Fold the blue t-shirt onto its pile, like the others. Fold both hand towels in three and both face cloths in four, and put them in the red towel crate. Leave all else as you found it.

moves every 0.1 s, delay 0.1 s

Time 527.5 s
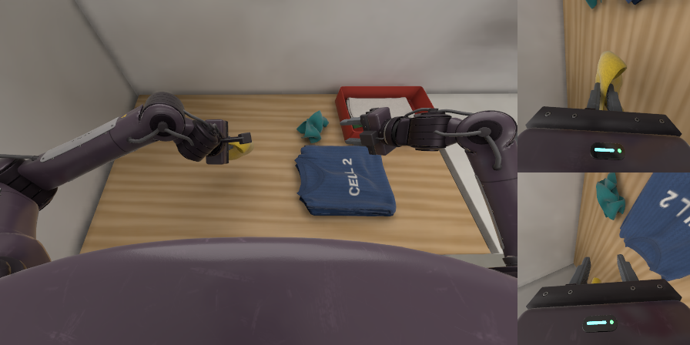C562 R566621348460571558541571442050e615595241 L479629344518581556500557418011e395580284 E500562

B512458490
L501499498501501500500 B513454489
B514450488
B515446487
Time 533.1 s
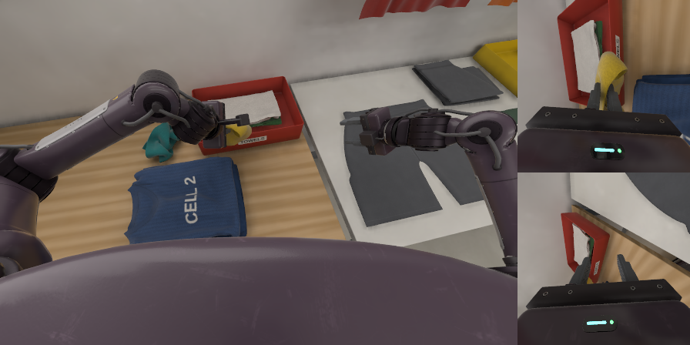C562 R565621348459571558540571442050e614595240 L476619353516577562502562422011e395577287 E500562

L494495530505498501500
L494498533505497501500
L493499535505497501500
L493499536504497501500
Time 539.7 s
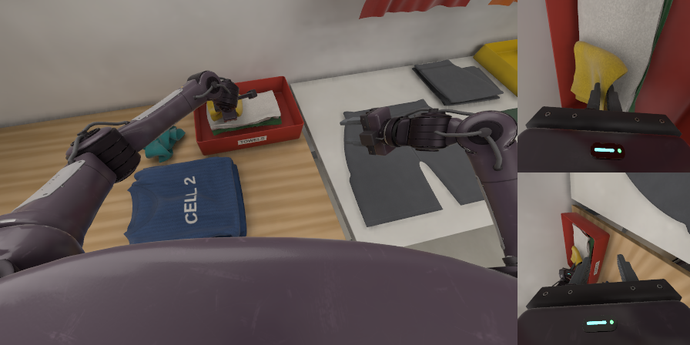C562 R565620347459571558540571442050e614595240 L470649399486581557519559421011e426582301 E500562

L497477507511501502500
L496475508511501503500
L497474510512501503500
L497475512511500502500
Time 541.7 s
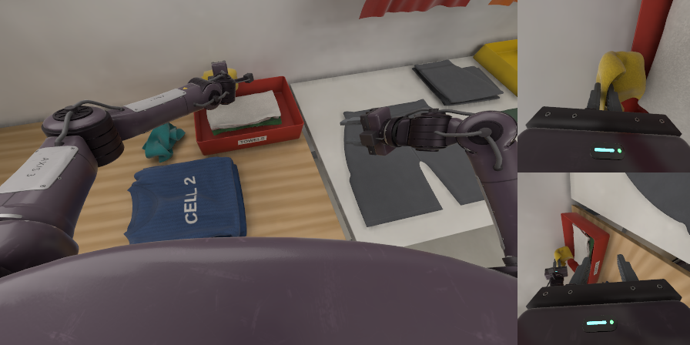C562 R565621347459571558540571442050e614595240 L464627422481541589509591460011e423572305 E500562

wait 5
L498501503500500500500
L497503507499500500500
L497506507497500499500
L498507504497500499500
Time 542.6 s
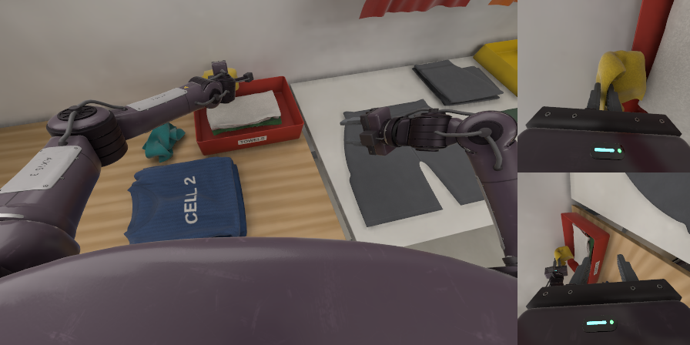C562 R565621347459571558540571442050e614595240 L464628424481542589509591459011e425573306 E500562

L498509499497500500500
L500511495497500499500
L500511493497500499500
L500509491497500500500
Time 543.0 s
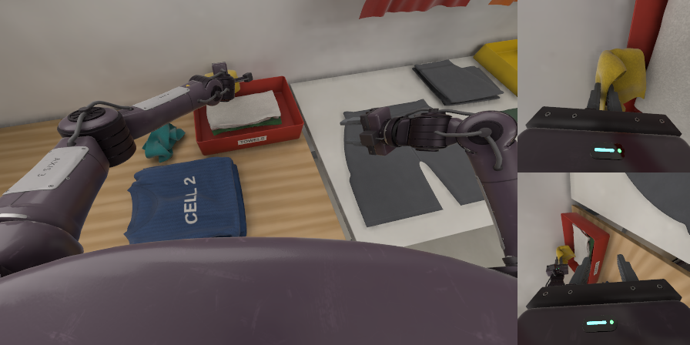C562 R565621347459571558540571442050e614595240 L464632425481547586510588454011e428574306 E500562

L501506489497500499500e500499500
L501504487497500499500
L502503485496500499500
L502504483496500499500
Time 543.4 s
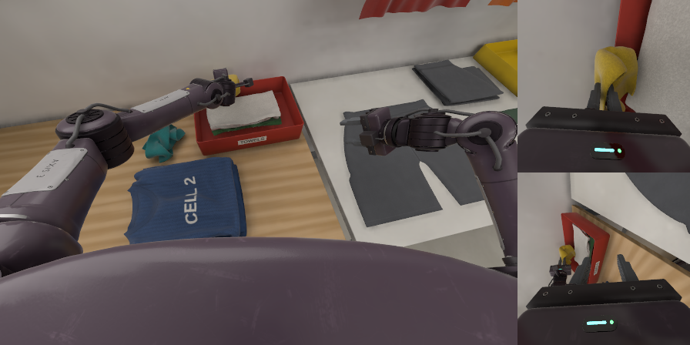C562 R565621347459571558540571442050e614595240 L465636421482551584511586450011e426575305 E500562

L502504484496500499500
L502505485496500499500
L502505486495499499500
L502506487495499499500
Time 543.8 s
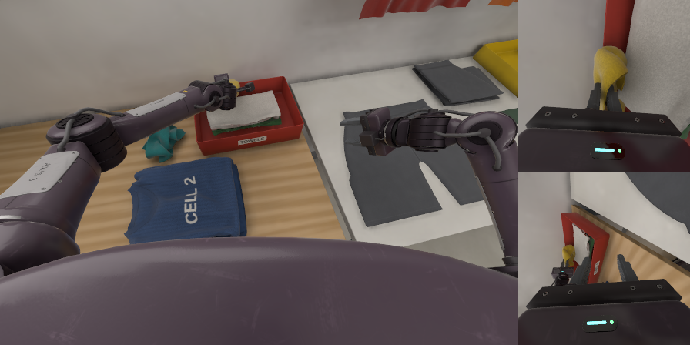C562 R565621347459571558540571442050e614595240 L466638414483556581512583445011e423576304 E500562

L501506488495499499500
L501507489495499499500
L501508489495500499500
L501507490496500499500
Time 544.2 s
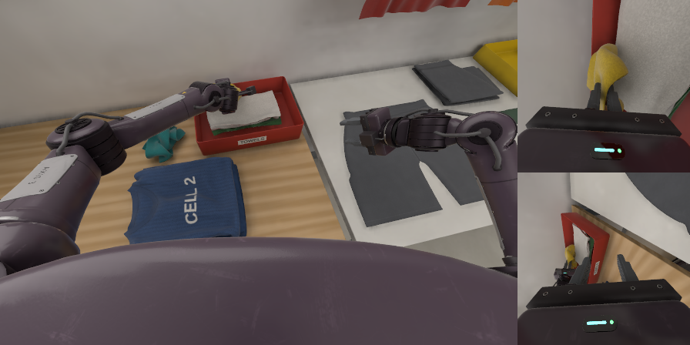C562 R565621348459571558540571442050e614595240 L467641410482562576514578439011e422578303 E500562

L500507491496499499500
L500506492496499499500
L500504495
L500500498
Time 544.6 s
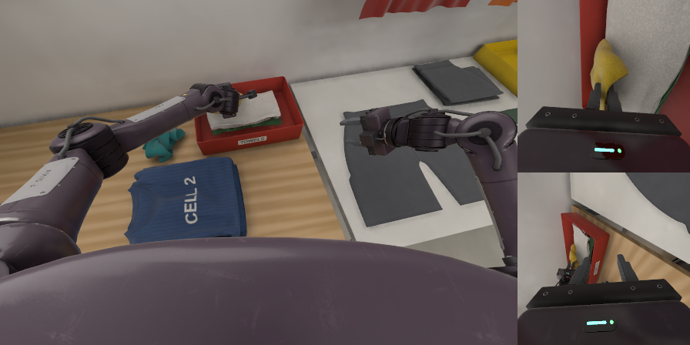C562 R565621348459571558540571442050e614595240 L468645406483567573515575435011e422579302 E500562

hold
hold
hold
L500502496498500499500
L500505493496500499500
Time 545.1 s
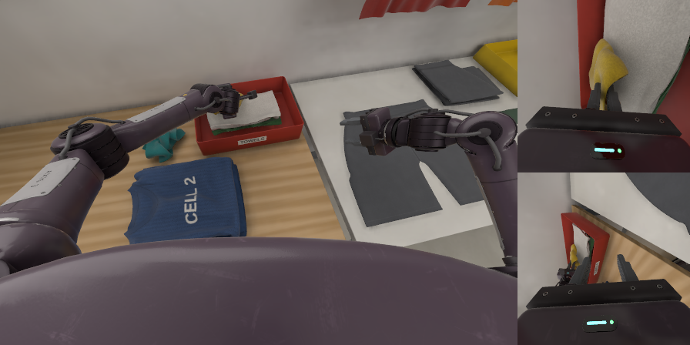C562 R565621348459571558540571442050e614595240 L468645406483567572515574435011e422580302 E500562

L500508491494500499500
L501508491494500498500
L501509491494500498500
L501510491494500498500
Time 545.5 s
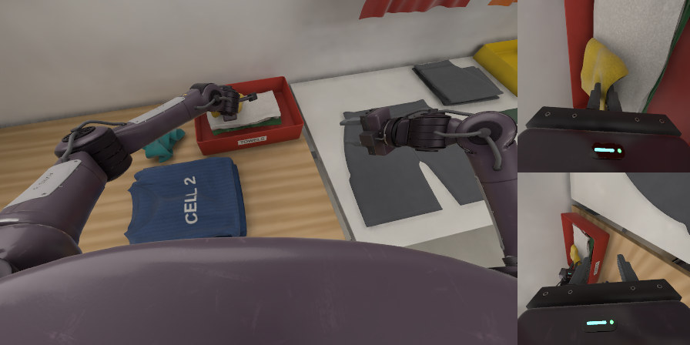C562 R565621348459571558540571442050e614595240 L469649403484573567517569429011e423581301 E500562

L501510491493500498500
L500510492492499498500
L500509493492499498500
L501509493492499498500
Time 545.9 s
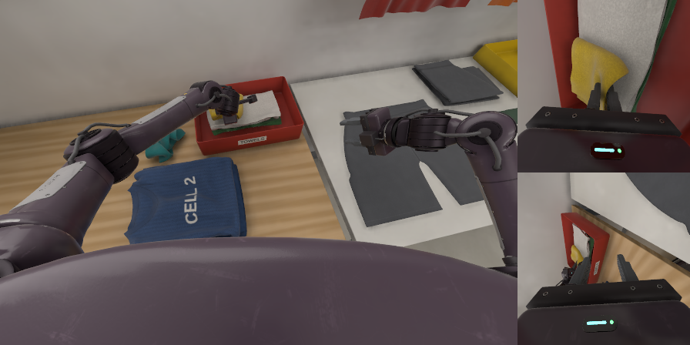C562 R565621348459571558540571442050e614595240 L470654400486580559519560423011e425583301 E500562

L500509493492499498500
L500508494493499498500
L499504496
hold
